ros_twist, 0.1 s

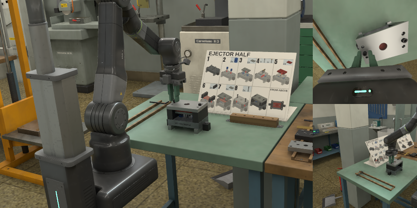R 460 -34 125, 0 -1 -100, -21 -98 1, 21. Base. Camera -932 -913 652, 78 54 -31, 55 -83 -8

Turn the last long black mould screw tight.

twist: {linear: {x: -0.004, y: -0.001, z: -0.003}, angular: {x: 0.03, y: -0.02, z: 0.03}}
gripper: {position: 0.021}
cmd_vel: {linear: {x: 0.000, y: 0.000}, angular: {z: 0.00}}
